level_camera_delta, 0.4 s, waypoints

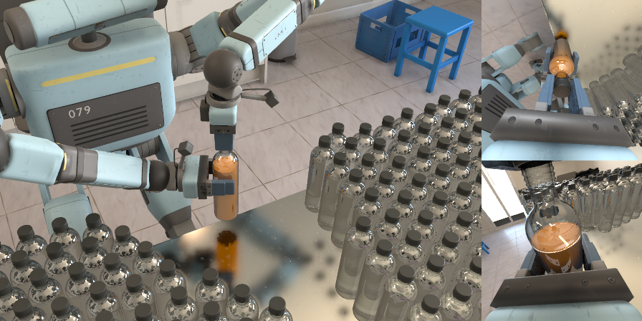R -21 790 878, 100 0 -1, -1 0 -100, 56. L -31 681 878, 1 100 0, -3 0 -100, 27. Camera 951, 0 64 76, 100 -1 0

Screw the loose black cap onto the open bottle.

R500499500500500500494 L502501499500466500473
